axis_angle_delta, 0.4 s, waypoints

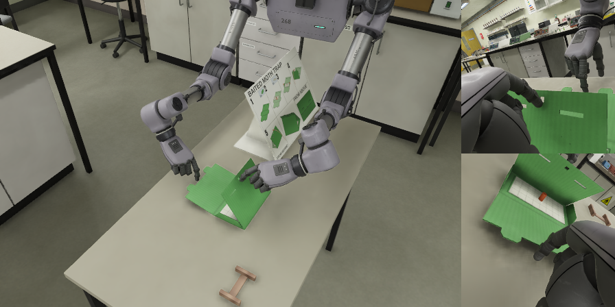R 608 -217 23, 0 1 -100, 38 93 1, 54, tips 16 -1 125, 25 93 126, 5 43 75, -11 40 66, -27 37 60. L 616 37 90, -6 -46 -88, -62 71 -33, 53, tips 15 0 124, 25 -93 125, 5 -43 74, -11 -40 66, -27 -37 60. Base. Camera 1385 276 921, -69 -29 -67, -40 92 1

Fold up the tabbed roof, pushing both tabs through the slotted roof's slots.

right position: 0.1 1.2 0.1; rotation: 0.97 -0.25 0.00 3.1; gripper: 5.4; thumb: 0.0 0.0 0.0; index: 0.0 0.0 0.0; middle: 0.0 0.0 0.0; ring: 0.0 0.0 0.1; little: 0.0 0.0 0.0
left position: 0.0 0.0 0.0; gripper: 5.4; thumb: 0.0 0.0 0.0; index: 0.0 0.0 0.0; middle: 0.0 0.0 0.0; ring: 0.0 0.0 0.0; little: 0.0 -0.1 0.0
base: 0.0 0.0 0.0
